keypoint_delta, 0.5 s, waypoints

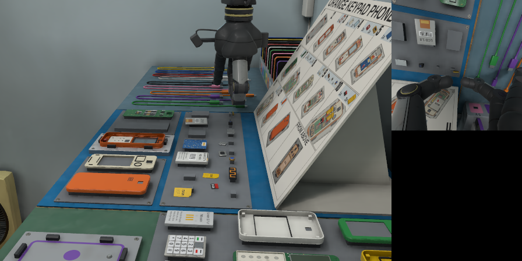R 92 259 878, 0 100 3, -4 -3 100, 15, tips 0 -20 158, 30 125 157, 0 18 160, -30 125 157. Camera 293, 0 35 94, 100 0 0

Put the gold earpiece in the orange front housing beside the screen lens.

R500526500500501495500501504t500500500i500499500m500500500r500499500
